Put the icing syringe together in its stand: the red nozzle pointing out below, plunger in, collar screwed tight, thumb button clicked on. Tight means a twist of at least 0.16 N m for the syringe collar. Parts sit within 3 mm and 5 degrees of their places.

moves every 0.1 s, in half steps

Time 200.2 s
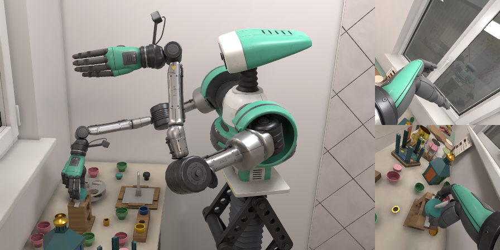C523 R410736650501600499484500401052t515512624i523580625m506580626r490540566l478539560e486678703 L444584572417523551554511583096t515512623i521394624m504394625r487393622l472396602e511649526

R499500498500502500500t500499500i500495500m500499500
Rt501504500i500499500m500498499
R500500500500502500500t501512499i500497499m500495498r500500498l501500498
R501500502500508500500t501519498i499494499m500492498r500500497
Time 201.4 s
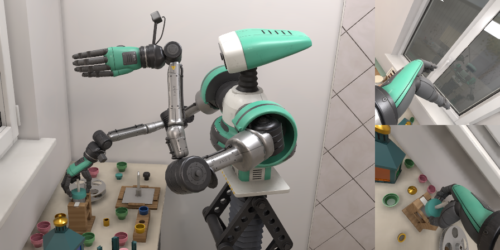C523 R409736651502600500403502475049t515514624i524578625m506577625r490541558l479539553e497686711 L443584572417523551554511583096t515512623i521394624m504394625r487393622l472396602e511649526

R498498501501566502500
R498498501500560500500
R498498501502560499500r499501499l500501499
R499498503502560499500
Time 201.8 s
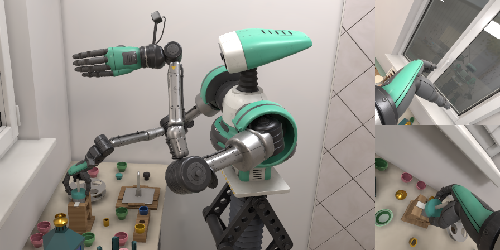C523 R409736651501600499402501518049t514513624i524577625m506577625r490541557l479541552e497690704 L444584572417523551554511583096t515512623i521394624m504394625r487393622l472396602e511649526

R499498503502560499500
R499498503502560499500r500502499l500501499
R501498502502552499500
R501498502503538501500t507519498
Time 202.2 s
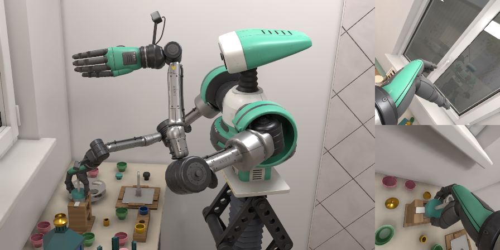C523 R409736651501600499416502554049t511513624i524577625m507577625r490543556l478542551e494692694 L443584572417523551554511584096t515512623i521394624m504394625r487393622l472396602e511649526

R501498502503526501500
R501498502502520499500
R501498502500520500500t509519498
R501498502500522500500
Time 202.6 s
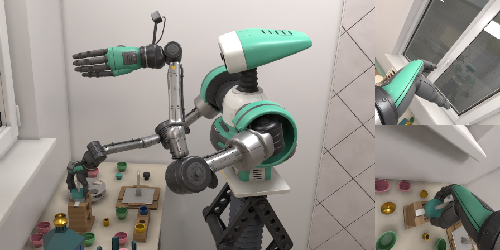C523 R409736651501600500425501566048t511514624i524577625m507577625r490543556l478542551e493692689 L444584572417523551554511583096t515512623i521394624m504394625r487393622l472396602e511649526

R500500500500498500500t511519497
hold
hold
hold
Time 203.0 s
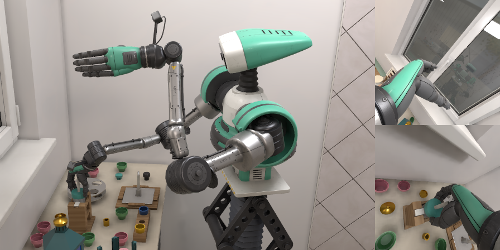C523 R409736652501600500424501565048t513513624i524577625m506577625r490543556l478542551e494692690 L444584572417523551554511583096t515512623i521394624m504394625r487393622l472396602e511649526

hold
R498500497500500500500t507516498i498493499m500494499
Rt503506500i499498500m500498500
Rt500499500i500501500m500501500
R499500498m500501500
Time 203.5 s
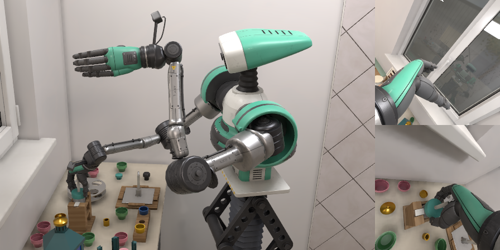C523 R409736651501600500424501565050t512512624i524578625m506577625r490543556l478542551e494692689 L444584572417523551554511583096t515512623i521394624m504394625r487393622l472396602e511649526

Rt501499500i500502500m500502500
R500496500t501498500i500502500m500502500
R500482500t501495500i500505500m500506500r500499501l500500501
R500466500t502493500i500508500m500508500r500498504l500498504
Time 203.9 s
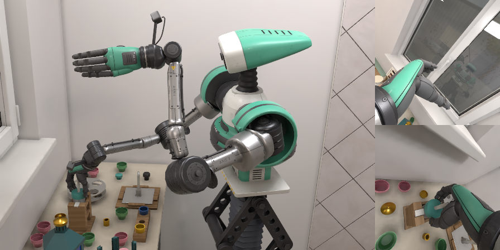C523 R409735651501600500424501565056t513509624i524581625m506581625r490543556l478542551e493692689 L443584572417523551554511583096t515512623i521394624m504394625r487393622l472396602e511649526

R500450500t502496500r500499503l500499503
R500440500t502499500r500498506l501499504
R500436500r500499504
R502440499r500500504l501498504
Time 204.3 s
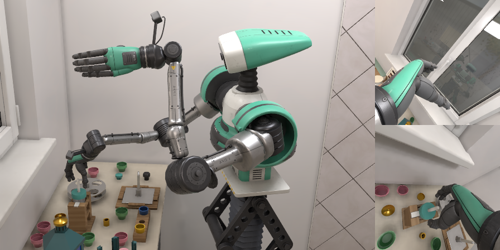C523 R409724651501600500424501565066t515506624i524587625m506587625r490541562l478540555e491689690 L443584572417523551554511583096t515512623i521394624m504394625r487393622l472396602e511649526

R500450500r500500502
R500458500r500500502l500499503
R500476500r500500502
Rr500500502
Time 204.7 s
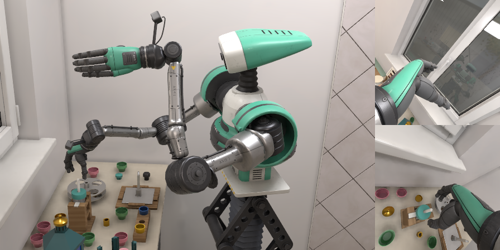C523 R409716651501600500424501565066t515506624i524587625m506587625r490541565l478539559e490687690 L443584572417523551554511583096t515512623i521394624m504394625r487393622l472396602e511649526

hold
hold
Ri500501500
Rt500496501i498506501m499488496
Rt500490500i495512500m498466480
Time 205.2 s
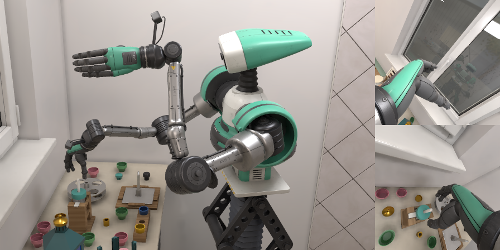C523 R409716651501600500424501565067t515503625i523592626m506579623r490541566l478539559e490687690 L443584572417523551554511583096t515512623i521394624m504394625r487393622l472396602e511649526

Rt500485499i493515498m499461462
Rt500486498i493511497m501472459
Ri496506498
hold
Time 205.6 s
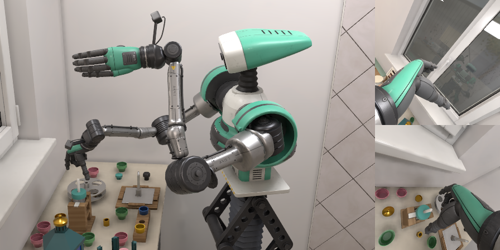C523 R409716651501600500424501565071t515488623i515605623m506543579r490541566l478539559e490687690 L443584572417523551554511583096t515512623i521394624m504394625r487393622l472396602e511649526

Rm501500494
hold
hold
Rm500500499
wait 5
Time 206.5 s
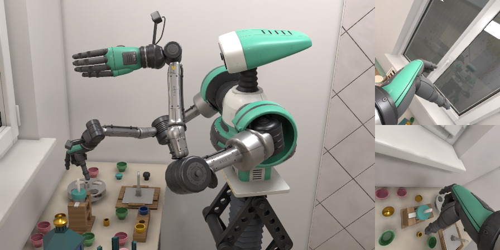C523 R409716651501600500424501565072t515487623i515605623m506544574r490541566l478539559e490687690 L443584572417523551554511583096t515512623i521394624m504394625r487393622l472396602e511649526

R509502521498506504500t500511502i500487502
R518506543495512508500t500517502i500482502e521512544
R528514570494518513500t500515501i500483501
R532516584494520516500t500511500i500487500
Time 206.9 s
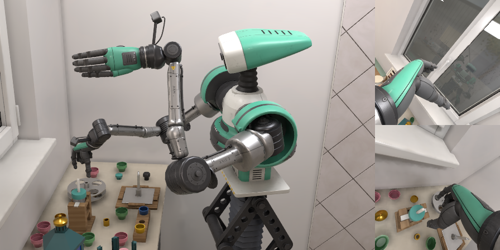C523 R413718660495600497430498572046t515504625i515587625m506544574r490541566l478539559e493690697 L443584572417523551554511583096t515512623i521394624m504394625r487393622l472396602e511649526

R538518597493524519500t500510499i500488500
R541518604491526520500t500512500i500494500
R545520607491526520500t500505500i500495500
R543522608491526520500t500504500
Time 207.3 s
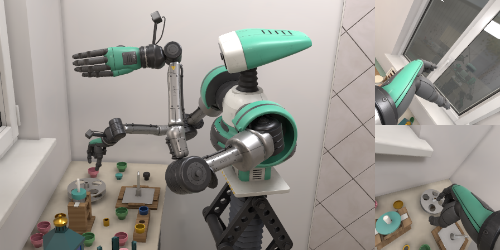C523 R420721681480598493444494583032t515514624i515578625m506544574r490541566l478539559e507694713 L443584572417523551554511583096t515512623i521394624m504394625r487393622l472396602e511649526

R542522606492526522500t500502500e580496577
R542524606492526522500t500503500
R543530603491526520500t500503500i500495500m500500499
R543536603491526520500t500501500i499500500m499500500
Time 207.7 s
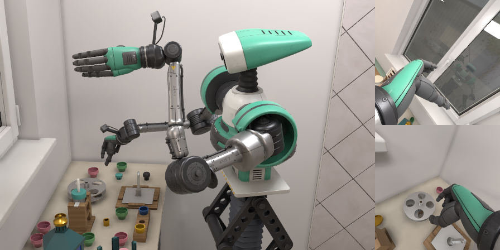C523 R428726702464593492461493592027t515517624i515574625m506544574r490541566l478539559e524693728 L444584572417523551554511583096t515512623i521394624m504394625r487393622l472396602e511649526

R542542599491526520500i500501500m499500500
R541548597493526519500m500500501
R539556594493524519500e571488521
R540562591493522519500e565490513
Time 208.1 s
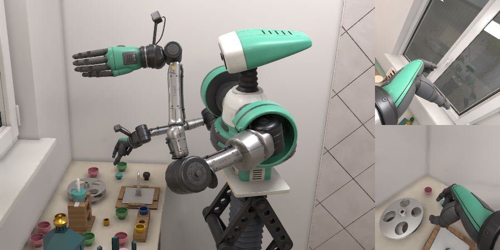C523 R435736721451587494478494597028t515517624i515576625m506543575r490541566l478539559e540690734 L444584572417523551554511583096t515512623i521394624m504394625r487393622l472396602e511649526

R537566588495522518500e559498503
R537568583494522516500e551506494
R534566578494522516500e542510487
R532560572495520515500e535512487
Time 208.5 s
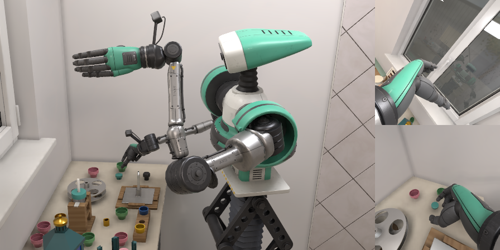C523 R441749738440580498493497600028t515517624i515576625m506543575r490541566l478539559e550690734 L444584572417523551554511583096t515512623i521394624m504394625r487393622l472396602e511649526

R527552561496516512500
R523544550497512509500
R518532539495510508500
R513524527497508507500
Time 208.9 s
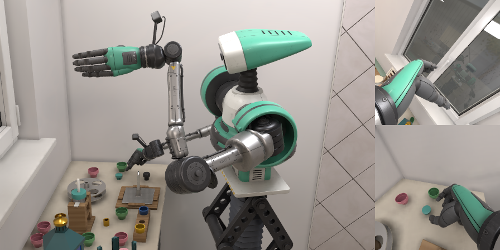C523 R445757748435576501502500600028t515517624i515576625m506543575r490541566l478539559e555692732 L444584572417523551554511583096t515512623i521394624m504394625r487393622l472396602e510649526

R507512515
hold
hold
hold
R486508500
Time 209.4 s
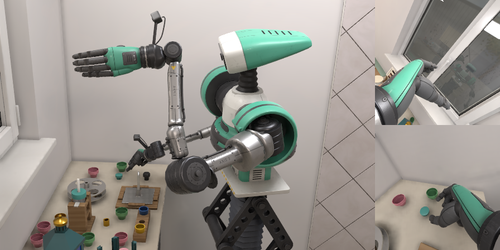C523 R445758749434575502503500600028t515517624i515576625m506543575r490541566l478539559e555693731 L443584572417523551554511583096t515512623i521394624m504394625r487393622l472396602e510649526

R471516500
R458526498
R456530498501500502500e452520481
R462534496e455518479
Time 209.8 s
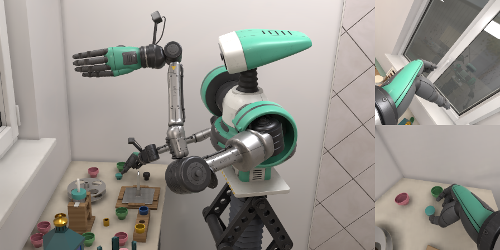C523 R438762749434575502503500600028t515517624i515576625m506543575r490541566l478539559e548697728 L444584572417523551554511583096t515512623i521394624m504394625r487393622l472396602e511649526

R473532498e464514481
R484528498
R492522498
R496512498
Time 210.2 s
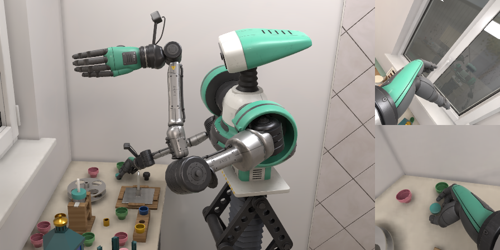C523 R434768749434575502503500600028t515517624i515576625m506543575r490541566l478539559e543699724 L443584572417523551554511583096t515512623i521394624m504394625r487393622l472396602e511649526

hold
hold
hold
Rt500505500i500495500
hold
